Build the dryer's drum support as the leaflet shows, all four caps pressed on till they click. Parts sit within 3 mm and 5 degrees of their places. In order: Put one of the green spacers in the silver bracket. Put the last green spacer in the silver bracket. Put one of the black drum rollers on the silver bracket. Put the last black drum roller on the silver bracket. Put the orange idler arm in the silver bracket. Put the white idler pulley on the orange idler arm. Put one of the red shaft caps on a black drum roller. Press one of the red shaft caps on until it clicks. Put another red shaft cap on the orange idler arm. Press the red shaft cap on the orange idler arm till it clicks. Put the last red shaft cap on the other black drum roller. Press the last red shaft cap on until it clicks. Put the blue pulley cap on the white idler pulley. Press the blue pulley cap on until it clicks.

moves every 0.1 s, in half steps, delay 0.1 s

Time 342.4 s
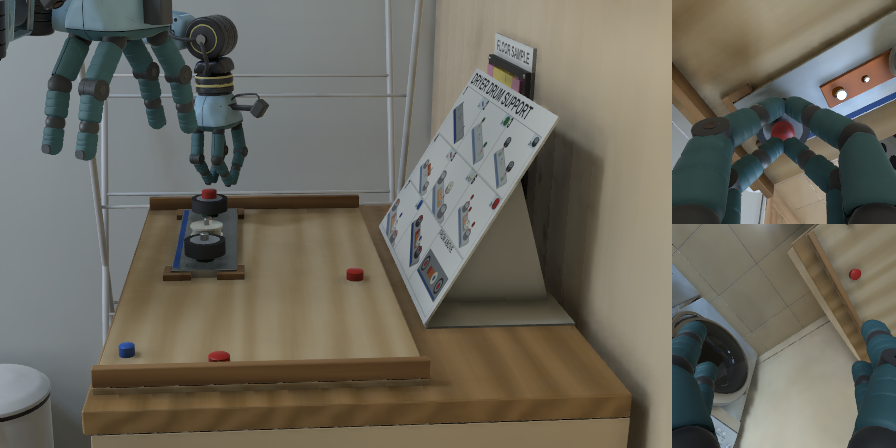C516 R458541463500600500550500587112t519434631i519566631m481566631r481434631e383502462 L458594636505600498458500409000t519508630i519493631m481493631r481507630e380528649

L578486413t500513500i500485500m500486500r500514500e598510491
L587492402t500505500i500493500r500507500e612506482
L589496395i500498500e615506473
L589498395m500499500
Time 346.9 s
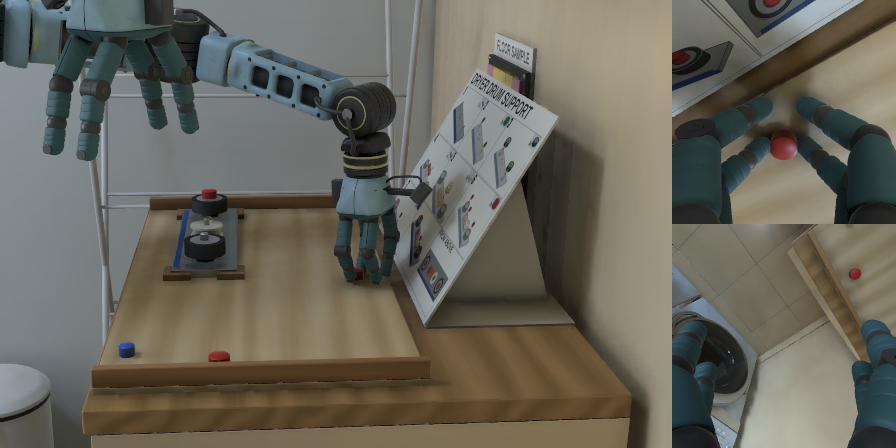C516 R458541463500600500550500587112t519434631i519566631m481566631r481434631e382501462 L515610572505600498458500409017t519516631i519484631m481481632r481518632e444539606

L476410516m500504500
L450414536m500505499
L425432560
L404458579m500506498r500495498
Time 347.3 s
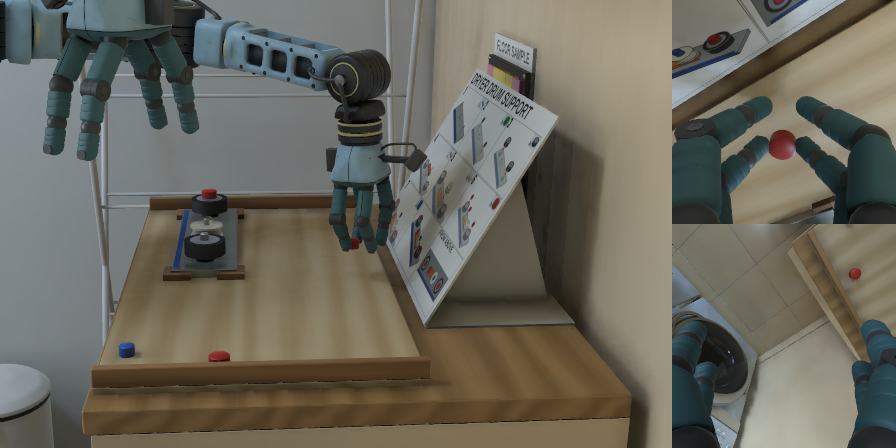C516 R458541463500600500550500587112t519434631i519566631m481566631r481434631e382501461 L513598574506600498458501409017t519516631i519484631m481480632r481517632e442534612

L394478588m500507498
L389490589
L387496589m500507498
L387498589m500508497r500495498
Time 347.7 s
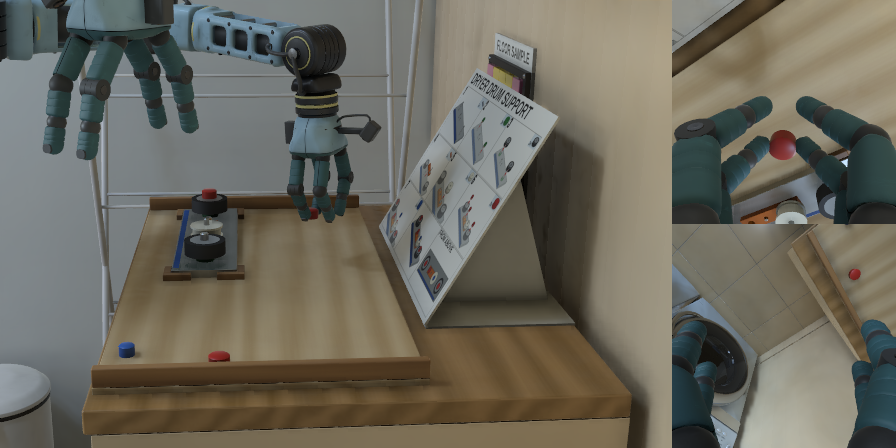C516 R458541463500600500550500587112t519434631i519566631m481566631r481434631e382501462 L497593588506600498458501409017t519516631i519484631m481481632r481517632e428532630

L387500589
L388498591m500508497e384490562
L389500589m500508497e381494552
L391500588r500493498
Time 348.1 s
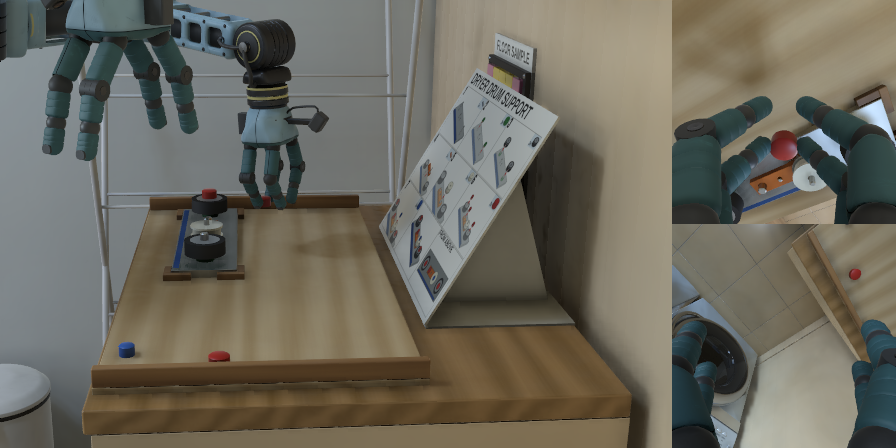C516 R458541463500600500550500587112t519434631i519566631m481566631r481434631e383502462 L479593602506600498458501409017t519516631i519484631m481482631r481518631e410530643

L397504583
L413510568r500492497
L435516550m500508497
L461514529
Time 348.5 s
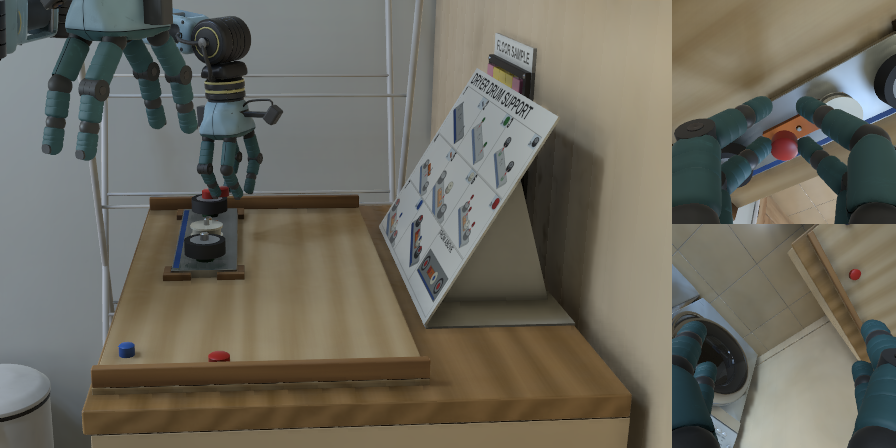C516 R458541463500600500550500587112t519434631i519566631m481566631r481434631e383501461 L463593616506600498458501409017t519516631i519484631m481483631r481518632e390529649

L481508514r500492497
Lr500491497
hold
hold
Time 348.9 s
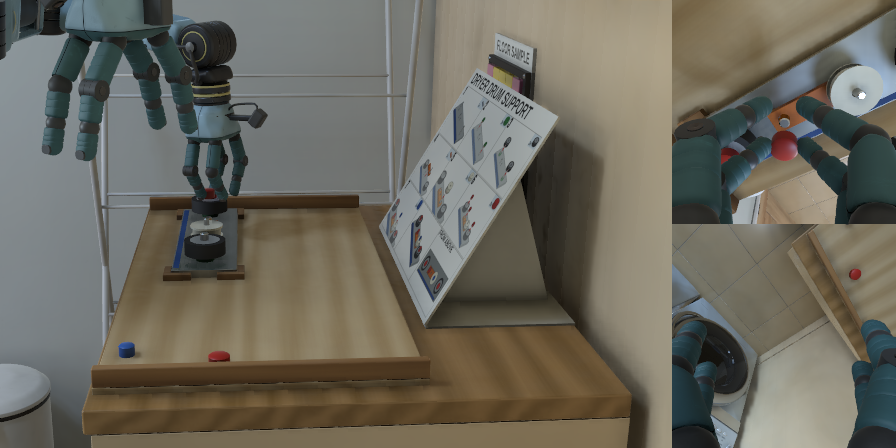C516 R458541463500600500550500587112t519434631i519566631m481566631r481434631e383502462 L458595620505600498458500409017t519516631i519484631m481483631r481518631e385528649

hold
L499510498m500509498r500490497
L500524497e508510501
L500536497
L500538497r500490497
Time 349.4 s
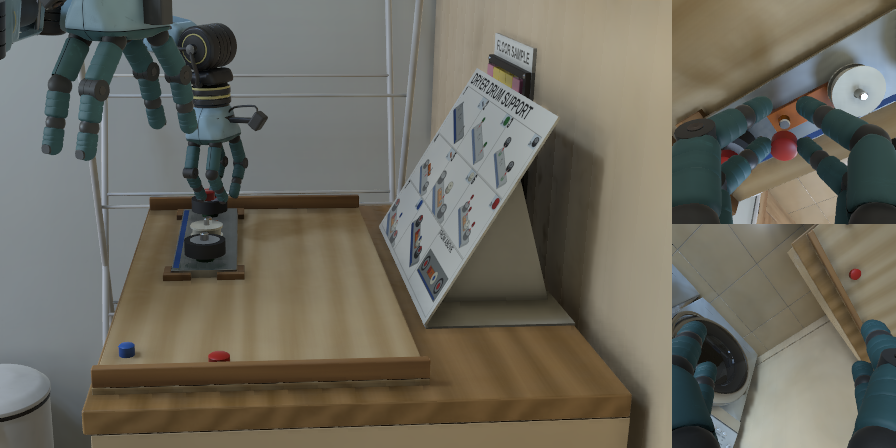C516 R458541463500600500550500587112t519434631i519566631m481566631r481434631e383501462 L458597620505600498458500409017t519516631i519484631m481482631r481518631e385528649

L499534498m500510497
L497528500r500490497
L497520500
L497514500m500511496
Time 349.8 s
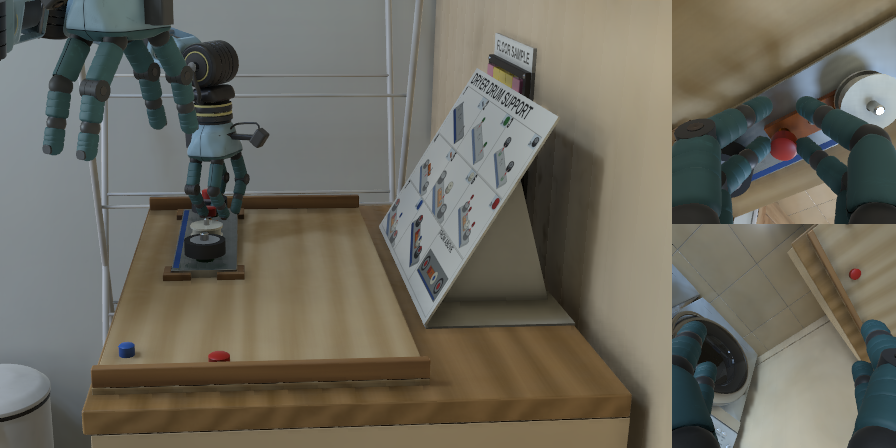C516 R458541463500600500550500587112t519434631i519566631m481566631r481434631e383502462 L459603620505600498458500409017t519516631i519484631m481482632r481517631e387529649

L497508500
Lr500489497
Lm500511496
hold
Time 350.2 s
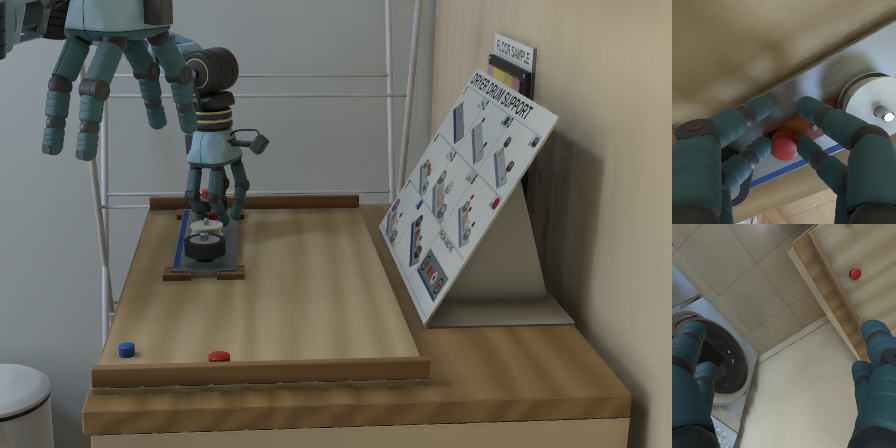C516 R458541463500600500550500587112t519434631i519566631m481566631r481434631e383502462 L459605620505600498458500409017t519516631i519484631m481483631r481518631e387529649

hold
Lm500511496
Lr500488496
Lt500508500i500492500m500502497r500496497
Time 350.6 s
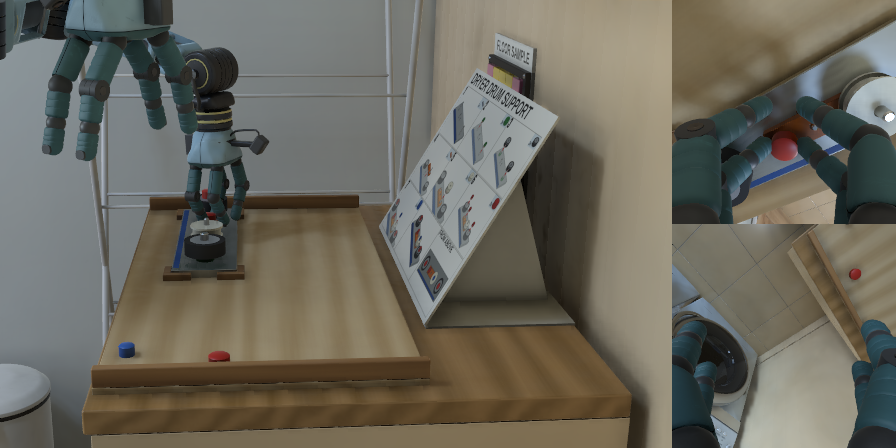C516 R458541463500600500550500587112t519434631i519566631m481566631r481434631e383502462 L459605620505600498458500409017t519516631i519484631m481483631r481518632e387529649

Lm500501497r500498497
Lm500500497r500499497
Lm500499498r500500498
Lm500498499r500501499
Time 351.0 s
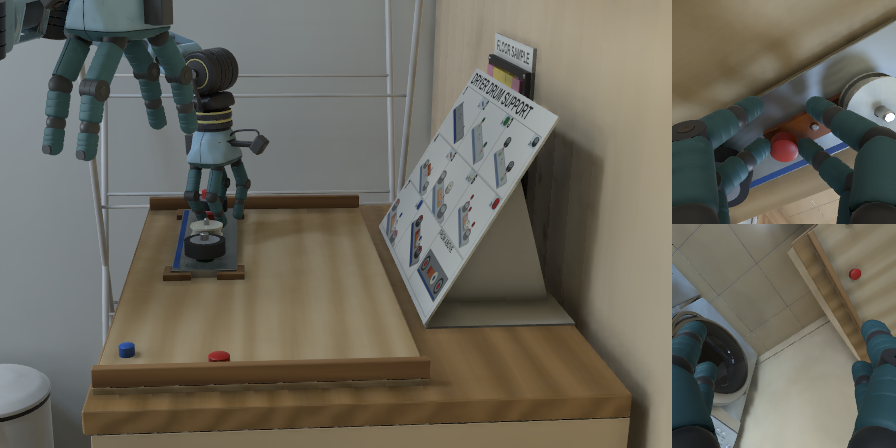C516 R458541463500600500550500587112t519434631i519566631m481566631r481434631e383502462 L459605620505600498458500409031t519524631i519476631m481482629r481519630e387529649

Lm500497500r500501500
L499494498m500496502r500502500
L496488498m500496502r500504501
L496480498
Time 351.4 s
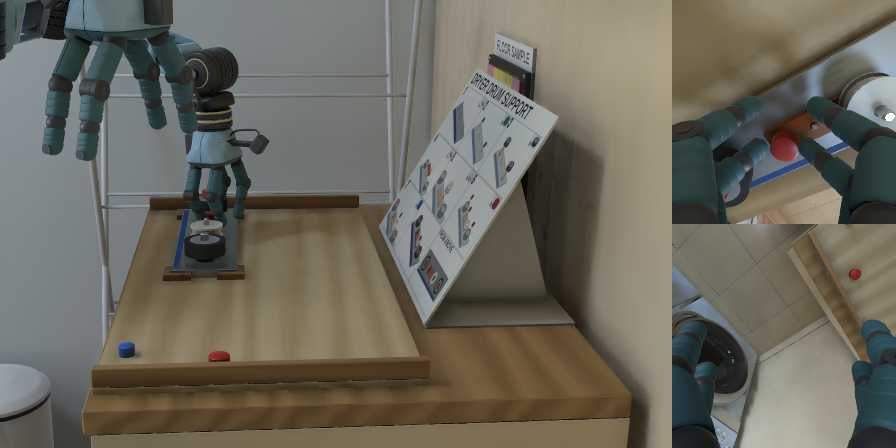C516 R458541463500600500550500587112t519434631i519566631m481566631r481434631e383502462 L459605620505600498458500409033t519524631i519476631m481478629r481520629e387529649

L496474498m500498501r500503502
L496476498r500502501
hold
L497492500
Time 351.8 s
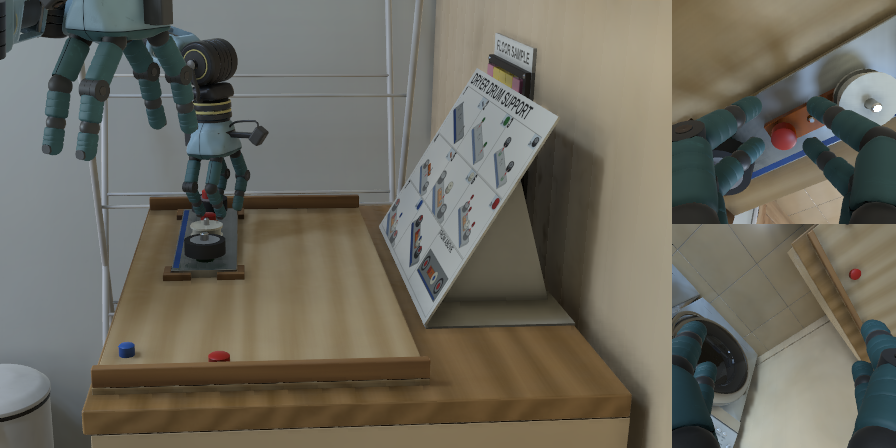C516 R458541463500600500550500587112t519434631i519566631m481566631r481434631e383502462 L458601620505600498458500409033t519524631i519476631m481476631r481524631e386529649

L497496500
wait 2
Lt500495500i500506500m500504500r500495500
hold
Lt500495500m500504500
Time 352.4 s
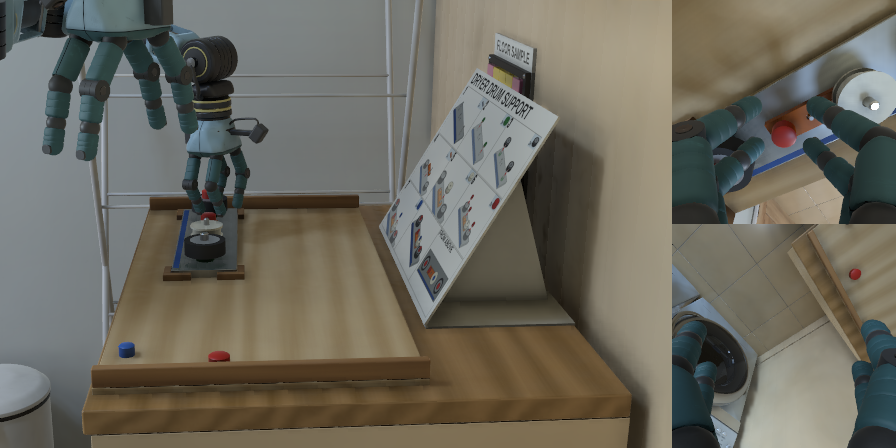C516 R458541463500600500550500587112t519434631i519566631m481566631r481434631e383502462 L458601620505600498458500409031t519524631i519476631m481476631r481524631e386528649

Lt500495500i500506500m500504500r500496500
Lt500495500i500506500m500504500r500496500
Lt500495500i500506500m500504500r500496500
Lt500495500i500506500m500504500r500496500
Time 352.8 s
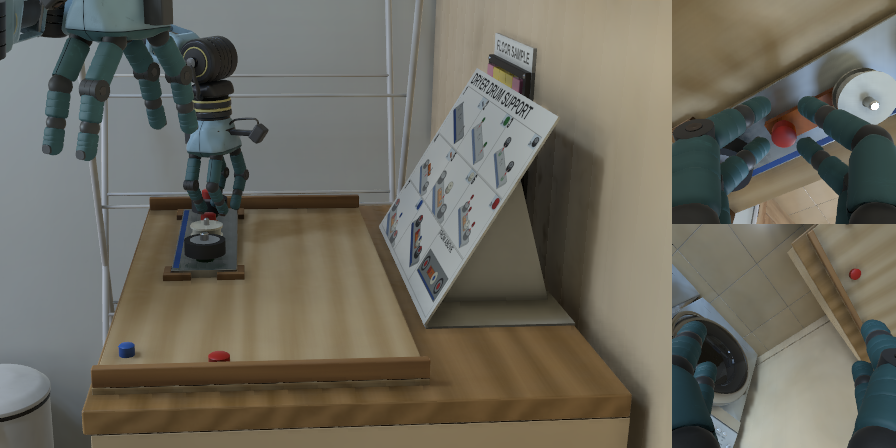C516 R458541463500600500550500587112t519434631i519566631m481566631r481434631e383502462 L458601620505600498458500409017t519517631i519484631m481481631r481518631e386528649

Lt500495500i500506500m500504500r500496500
Lt500495500i500506500m500504500r500496500
Lt500495500i500506500m500504500r500496500
Lt500495500i500506500m500504501r500496501
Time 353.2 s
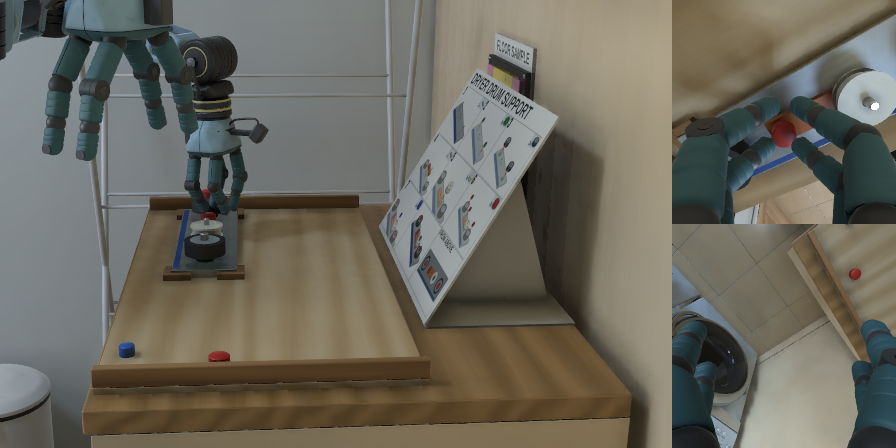C516 R458541463500600500550500587112t519434631i519566631m481566631r481434631e383502462 L458601620505600498458500409005t519511631i519490631m481486631r481514631e386528649

Lt500495500m500504501r500496501
Lm500504500r500495500
Lm500506499r500494499
L497500500m500506500
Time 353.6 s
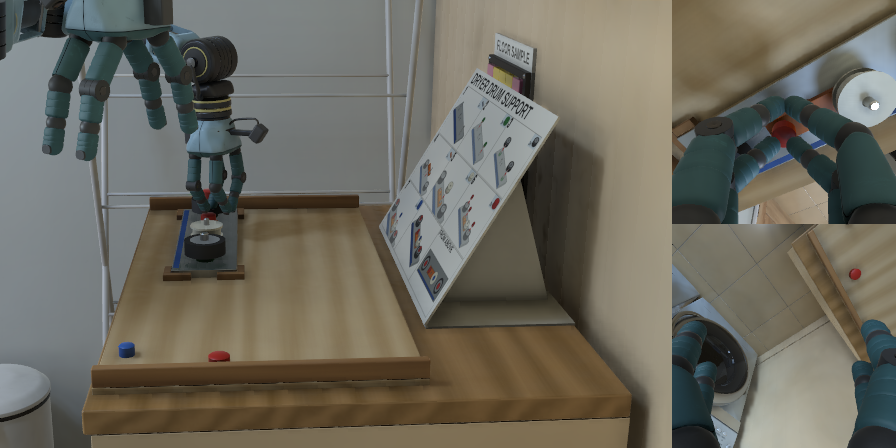C516 R458541463500600500550500587112t519434631i519566631m481566631r481434631e383502462 L458601620505600498458500409000t519507632i519493632m481490631r481509632e386528649

L497502500t500495498i500508497m500505498r500495498
L497504500t500494498m500504498r500495498
L497508500
L497512500m500504498
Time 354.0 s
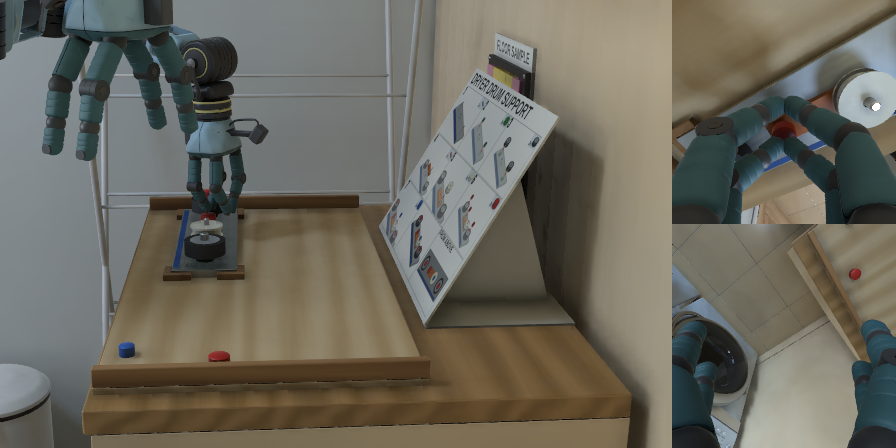C516 R458541463500600500550500587112t519434631i519566631m481566631r481434631e383502462 L458601620505600498458500409000t519506632i519494632m481493631r481506631e386528649

L499516498i500507497
L499520498t500496498i500506497
L499526498
L499526498
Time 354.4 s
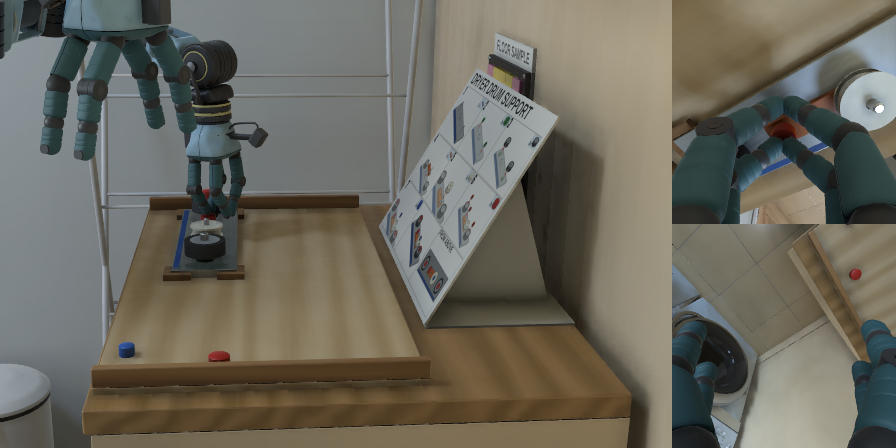C516 R457541463500600500550500587112t519434631i519566631m481566631r481434631e383502462 L458603620505600498458501409000t519506632i519494632m481493631r481505630e387528649

L498526501
L498520501497498500500i500506497
L500508503t500497498
L498496501e489510502
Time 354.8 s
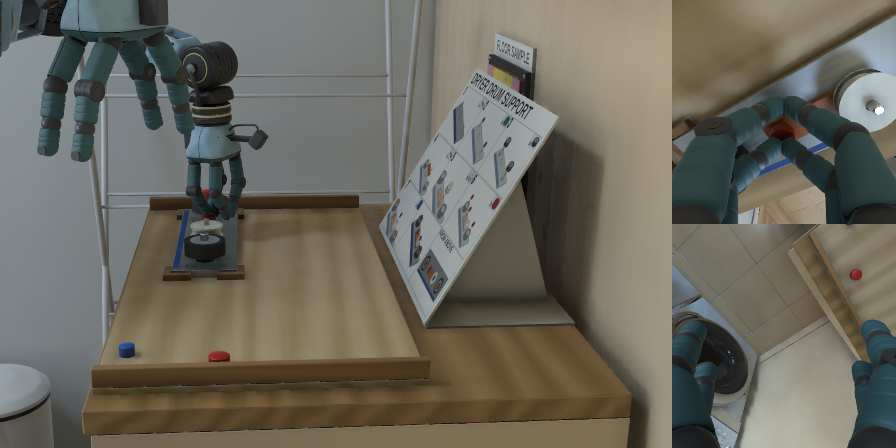C516 R457541463500600500550500587112t519434631i519566631m481566631r481434631e383502462 L458603619504600499458501409000t519506632i519493632m481492630r481505629e388528649

L498484501i500506497e487506501
L497480500
hold
Li500505497
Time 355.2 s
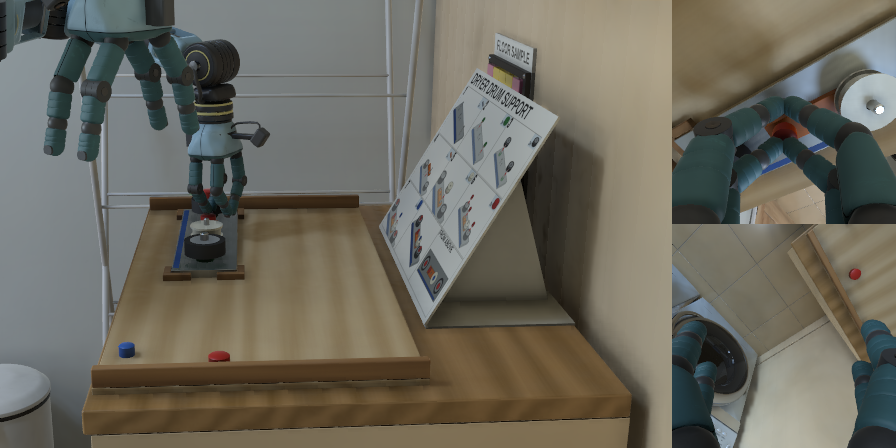C516 R458541464500600500550500587112t519434631i519566631m481566631r481434631e383502462 L459602620504600498459500409000t519506631i519494632m481493631r481506631e387529649

L496494498t500497498
Lr500496498
hold
Lt500498499i500505498
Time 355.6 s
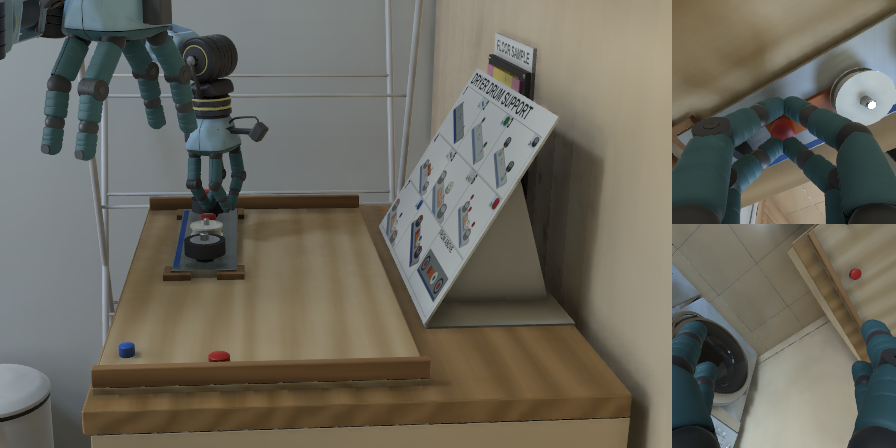C516 R458541463500600500550500587112t519434631i519566631m481566631r481434631e383502462 L458600620505600498459500409000t519506631i519493631m481493631r481506631e386529649

Lm500504498
L498486491500496500500t500500499i500502499m500502499r500499499
L500466479500488500500t500508500i500493500m500494500r500507500
L505454451500476500500t500517501i500483501m500485501r500516501
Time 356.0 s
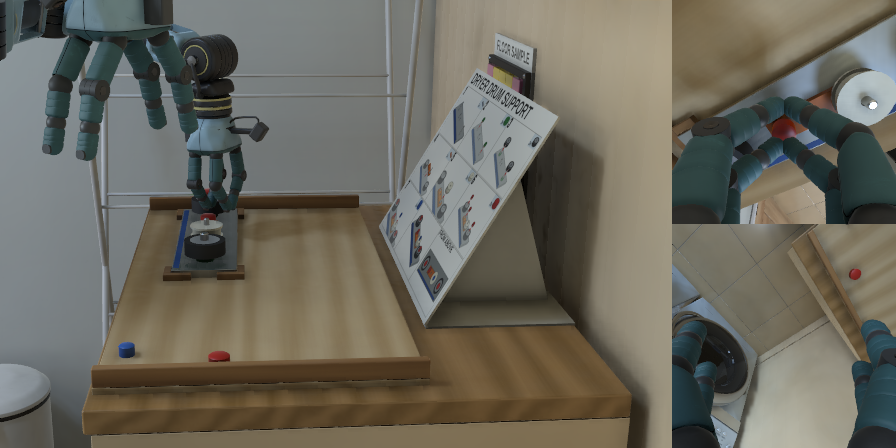C516 R458541463500600500550500587112t519434631i519566631m481566631r481434631e383502462 L458600620505600498459500409000t519507631i519494631m481493631r481506631e386529649

L510456414500466500500t500519501i500480501m500483501r500518501
L514468383500458500500t500513500i500485500m500487500
L517482365500454500500r500507500
L519492358500452500500t500501500i500498500
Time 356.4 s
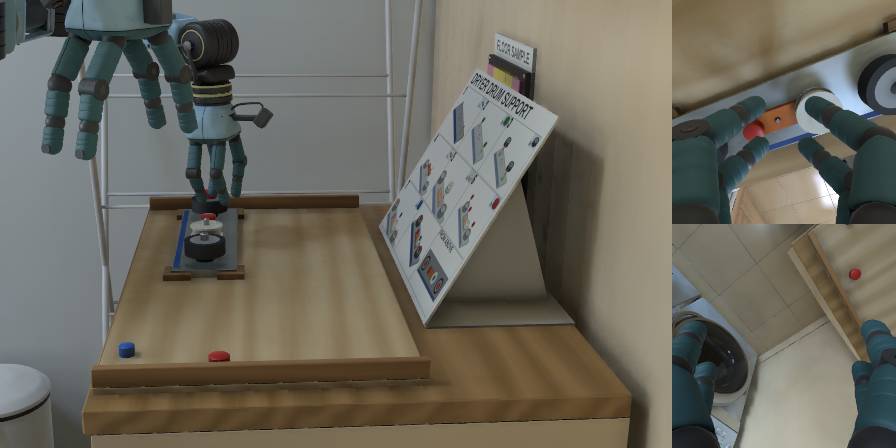C516 R458541463500600500550500587112t519434631i519566631m481566631r481434631e383502462 L460593608505600499475500403032t519525631i519477632m481478631r481522632e392529648

L516496355500450500500t500499500
L516498355499450498500i500501500
L516498355499450498500
L518498354499452498500
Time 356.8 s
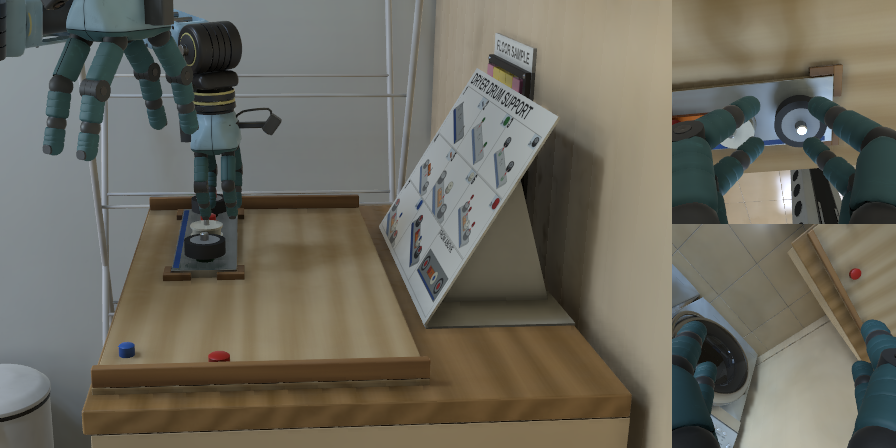C516 R458541463500600500550500587112t519434631i519566631m481566631r481434631e383502462 L464592585505600501502501400035t519525631i519474632m481476631r481524631e411530642

L518498354499452498500t500499500i500501499e616512408
L516500355499452498500e608508399
L518498357499450498500i500501500e598504390
L518498357499450498500
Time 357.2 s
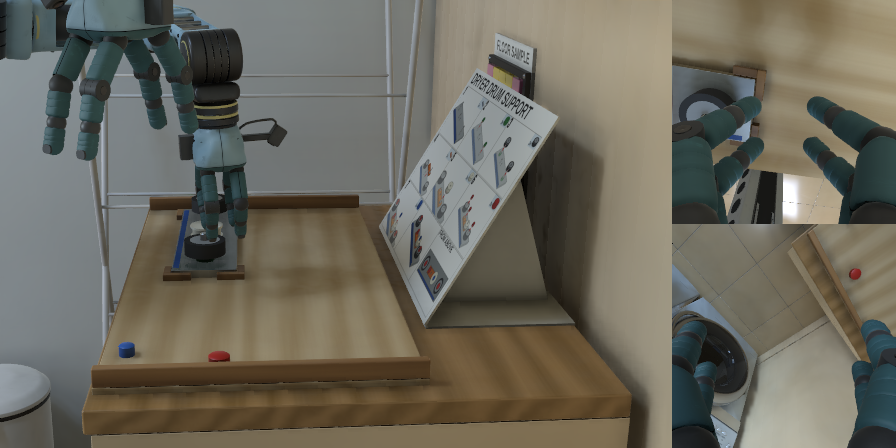C516 R458541463500600500550500587112t519434631i519566631m481566631r481434631e382501461 L467592561505600502529501404033t519524631i519476631m481475631r481524631e430532628

L518498357499452498500
L518498357499452498500
L518498357499452498500
L518502357499452498500
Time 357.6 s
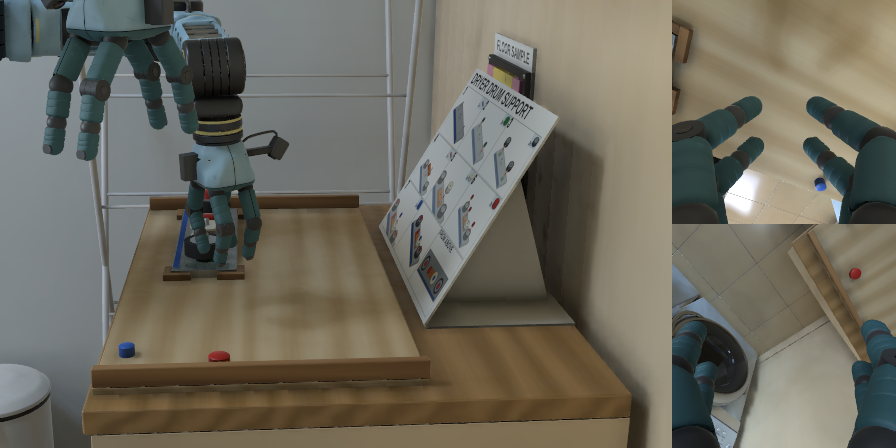C516 R458541463500600500550500587112t519434631i519566631m481566631r481434631e382501461 L470592538504600503554501416032t519524631i519476631m481475631r481524631e444533608

L518506357499452498500
L515518372499454498500
L512532399499462498500
L507534435499472498500
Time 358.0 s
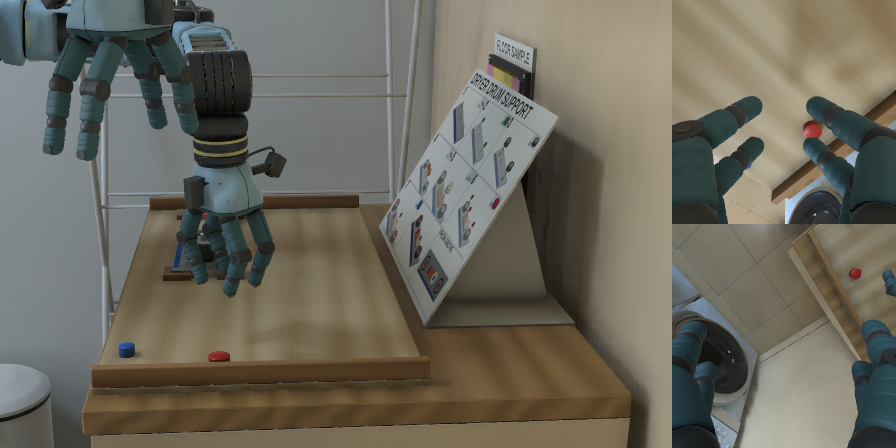C516 R458541463500600500550500587112t519434631i519566631m481566631r481434631e382501462 L474593514503600505575501434032t519524631i519476631m481475631r481524631e449535585

L502524469
L502510490
L500502500
hold
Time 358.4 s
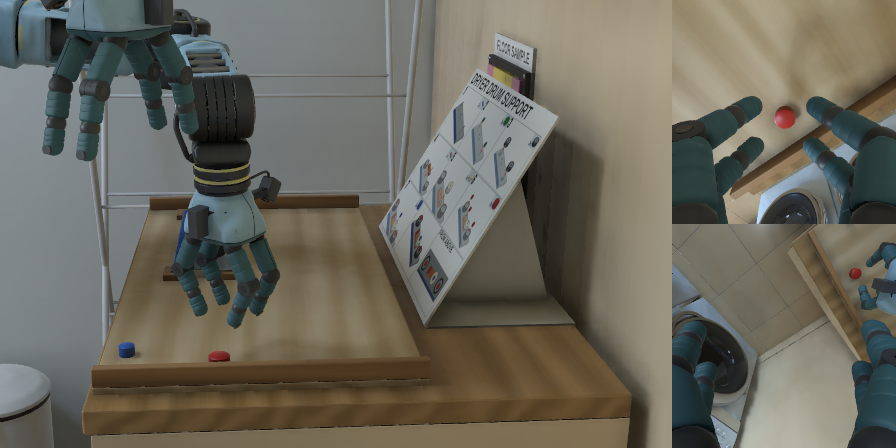C516 R458541463500600500550500587112t519434631i519566631m481566631r481434631e382501461 L475598506502600505582501443032t519524631i519476631m481475631r481524631e449537576

hold
hold
hold
L497514500
L497530500
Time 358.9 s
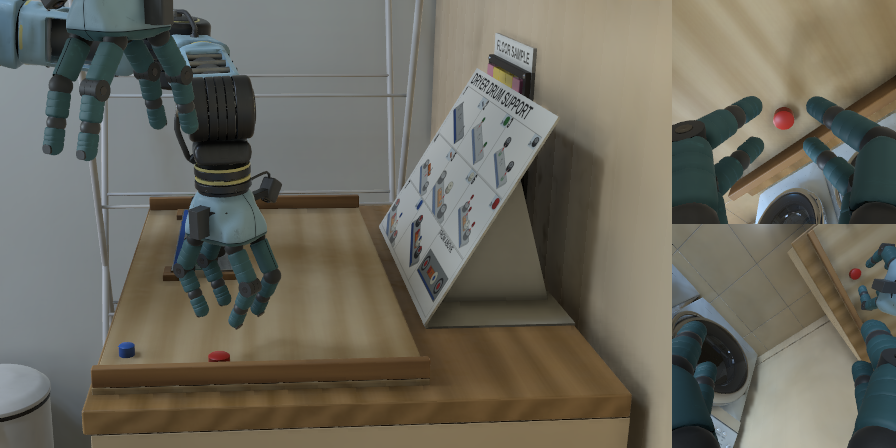C516 R458541463500600500550500587112t519434631i519566631m481566631r481434631e382501462 L475598506503600504582500443032t519524631i519476631m481475631r481524631e449537576

L497550500
L497558503
L498556501
L497544503
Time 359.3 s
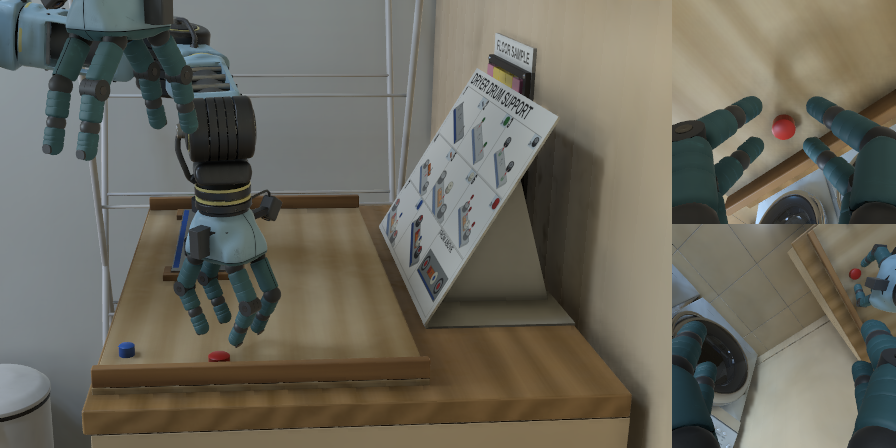C516 R458541463500600500550500587112t519434631i519566631m481566631r481434631e382501462 L475605506502600505582501443032t519524631i519476631m481475631r481524631e449540576

L497526500
hold
L497504500
hold
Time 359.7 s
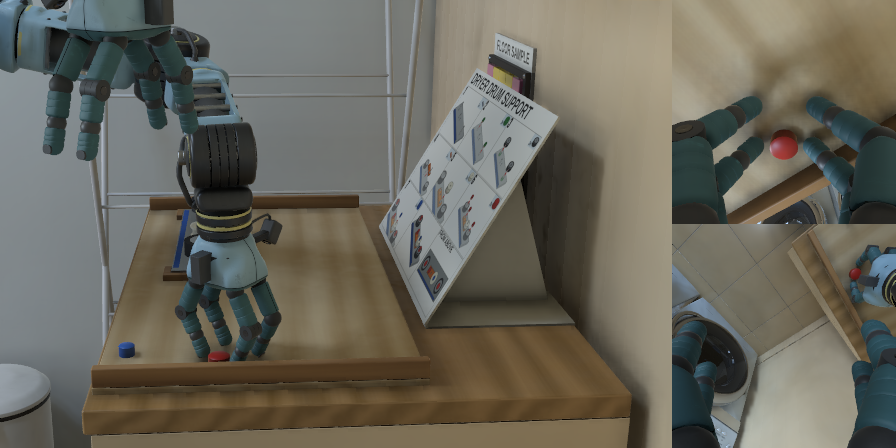C516 R458541463500600500550500587112t519434631i519566631m481566631r481434631e382501461 L475611506502600504582501443032t519524631i519476631m481475631r481524631e448543575

hold
Lt500495500i500505500m500504500r500495500
hold
Lt500495500i500505500m500504500
Lt500496500i500505500m500504500r500494500
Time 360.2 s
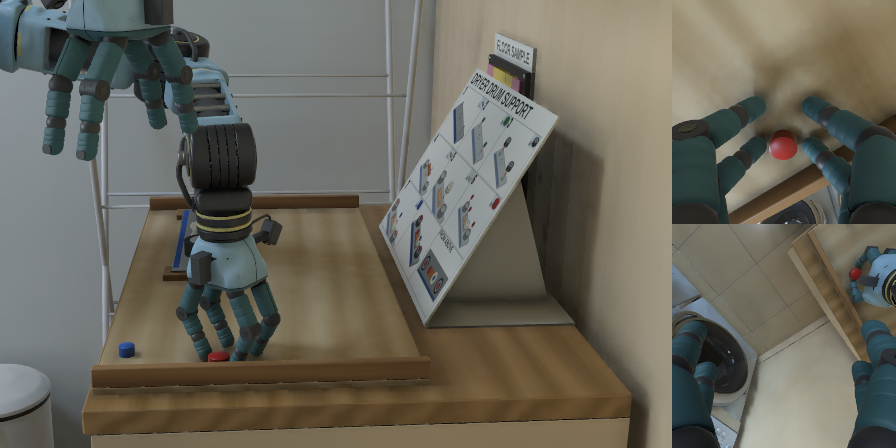C516 R458541463500600500550500587112t519434631i519566631m481566631r481434631e382501462 L475611506503600504582500443024t519520631i519480631m481478631r481523632e448543575

L496500501502500499500i500503500m500504500r500494499
Lt500497499i500505498m500504499r500493498
Lt500492497i500512495m500512496r500485495
Lt500488495i500520492m500519493r500479492
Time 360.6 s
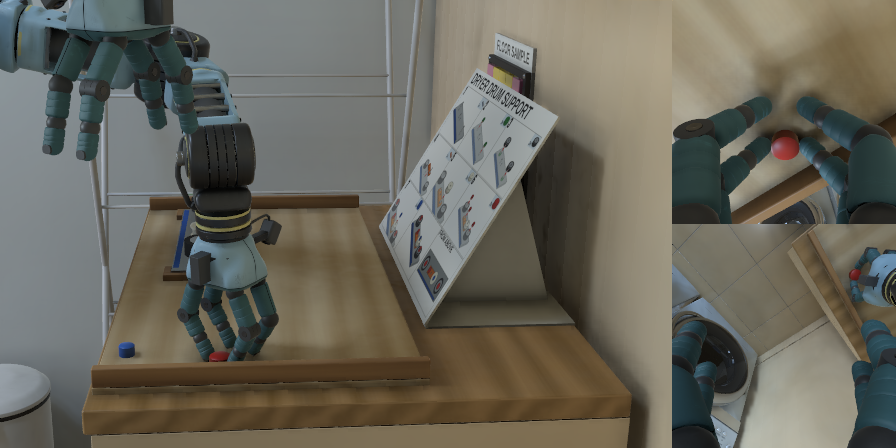C516 R458541463500600500550500587112t519434631i519566631m481566631r481434631e382501461 L475611506503600504582500443016t519516631i519484631m481482631r481520631e448543576

Lt500489496i500517493m500519493r500480492
Lt500495498i500509496m500516493r500483493
L497498500t500508504i500487505m500500501r500498501
L497494500
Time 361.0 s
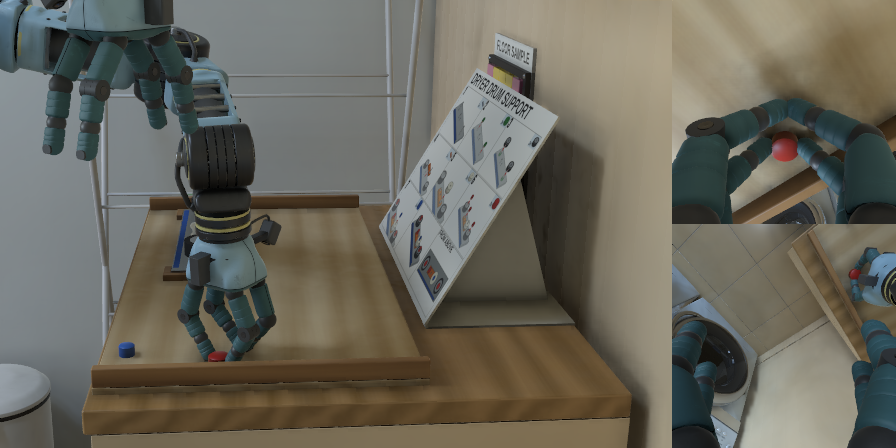C516 R458541463500600500550500587112t519434631i519566631m481566631r481434631e382501462 L475611506503600505582500443000t519509628i519496626m481484630r481518630e448543575

L497484500m500500501
L497470500r500497500
L498446501m500503500
L497418505r500496499e505460512
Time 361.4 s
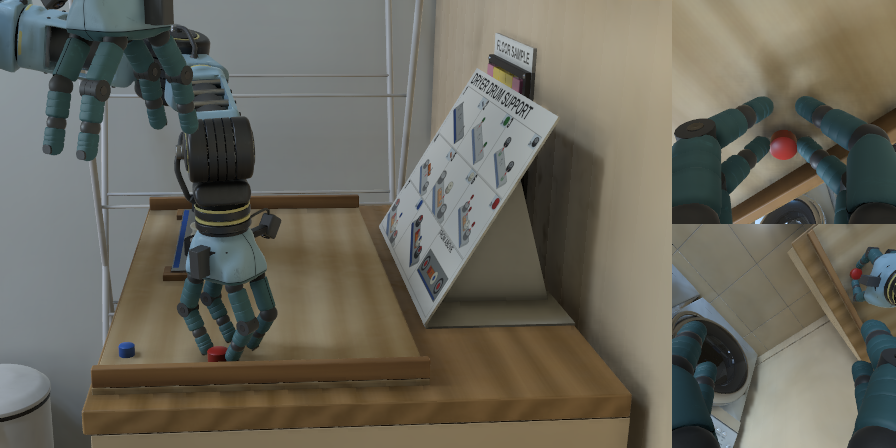C516 R458541463500600500550500587112t519434631i519566631m481566631r481434631e382501462 L475608506503600505582500443016t519516631i519484631m481481632r481518632e449542576

L494404527m500504499
L486408557m500504499
L480428592m500505499
L476454617r500496499
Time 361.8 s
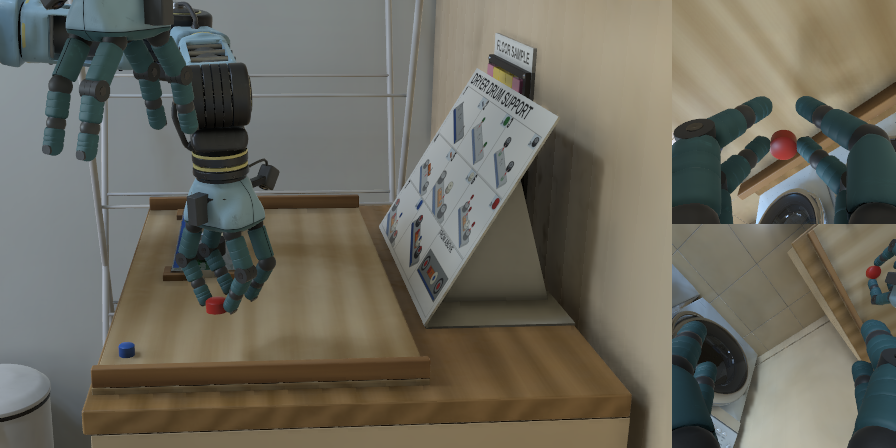C516 R458541463500600500550500587112t519434631i519566631m481566631r481434631e382501462 L474594511504600504582499443016t519516631i519483631m481481632r481518632e450535581

L475478632m500505498r500495498
L473492636m500505498
L473498636m500506498
L471498637m500506498
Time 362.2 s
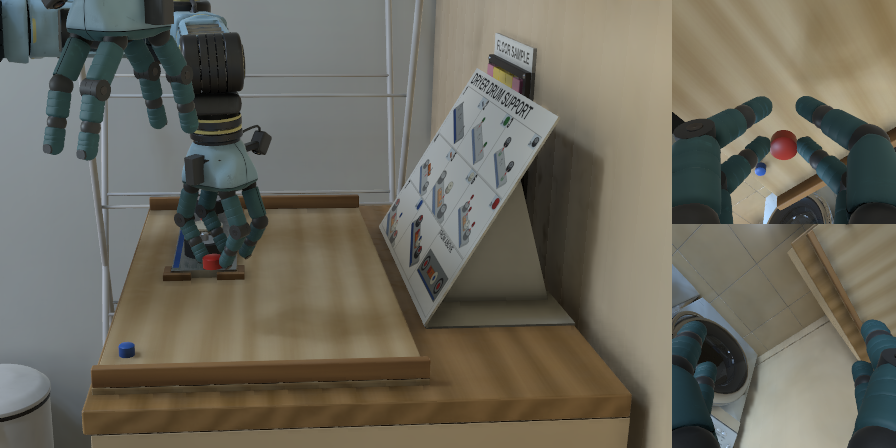C516 R458541463500600500550500587112t519434631i519566631m481566631r481434631e382501462 L470590532504600504582499443017t519516631i519483631m481482632r481518632e447533601

L471500637r500494498
L471500637
L471500637m500507498
L471500637m500507497
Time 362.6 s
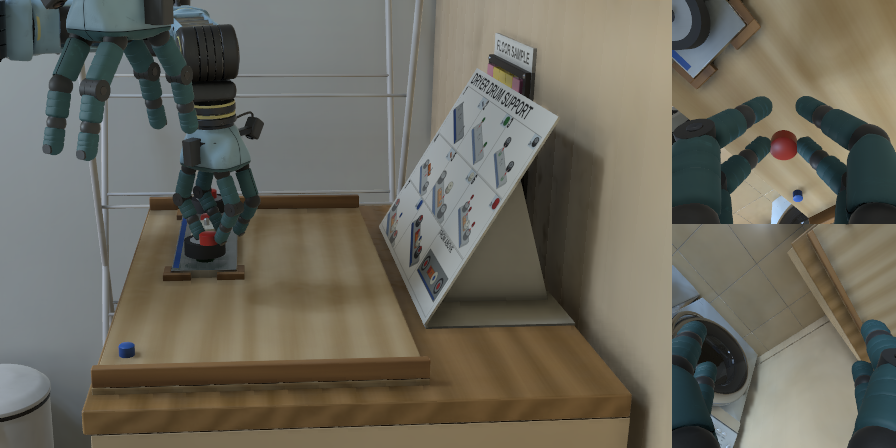C516 R458541463500600500550500587112t519434631i519566631m481566631r481434631e383501462 L466590555504600504582499443017t519516631i519483631m481482632r481518631e436533621

L473500636r500493498
L475500632m500507497
L476498617
L480498595m500507498
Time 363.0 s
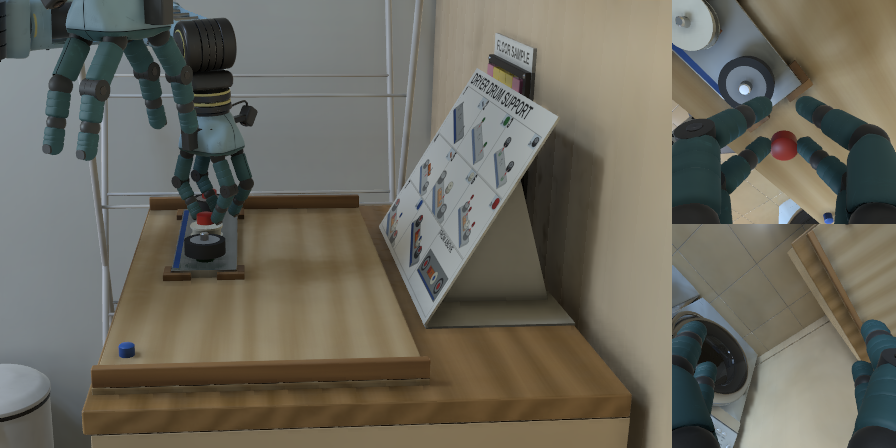C516 R458541463500600500550500587112t519434631i519566631m481566631r481434631e383502462 L463590576504600504582499443017t519516631i519483631m481482631r481518631e420531637

L486498566r500492497
L491500535m500508498
hold
Lr500492497
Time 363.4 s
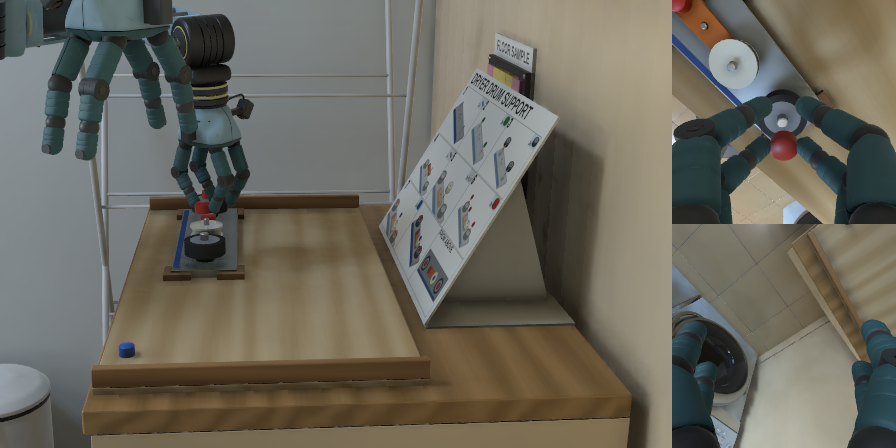C516 R458541463500600500550500587112t519434631i519566631m481566631r481434631e383502462 L460590587503600504582500443017t519516631i519483631m481482631r481518631e409530643

L497498500
Lm500509497
L497500500r500491497
L498510501
L498524501m500510497
L498534501
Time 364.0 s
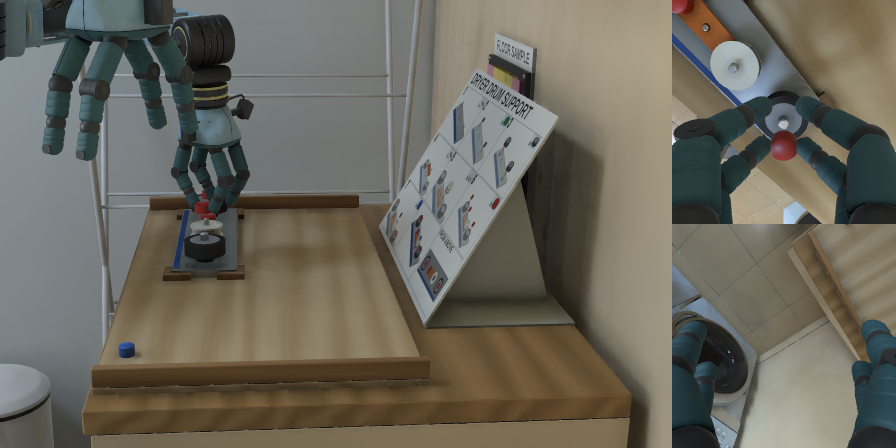C516 R458541463500600500550500587112t519434631i519566631m481566631r481434631e383502462 L460590587503600505582500443017t519516631i519483631m481482631r481517631e409530643

L496538501
L496534498m500510497
L496528498
L496520498m500511497r500490497
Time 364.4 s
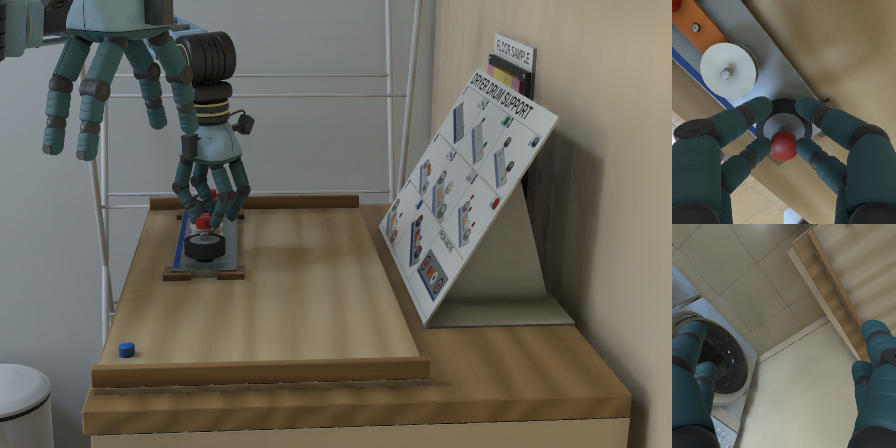C516 R458541463500600500550500587112t519434631i519566631m481566631r481434631e383502462 L461596588503600505582500443017t519516631i519483631m481482631r481517631e410530643

L497514500
L497508500
hold
L497500500
